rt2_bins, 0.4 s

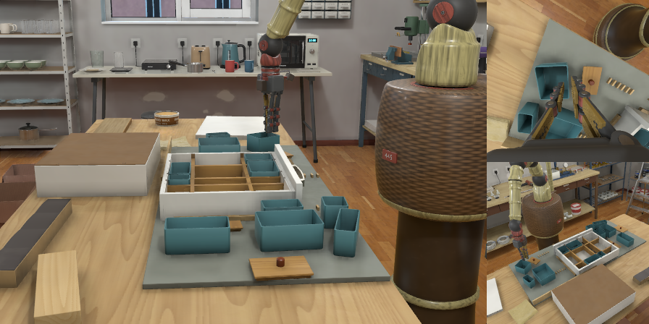R 304 -533 107, -1 1 -100, -18 98 1, 16. Base. Camera 1141 1200 509, -38 -89 -27, -92 39 0

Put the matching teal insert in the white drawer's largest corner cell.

0 128 128 123 128 128 128 224 128 128 128
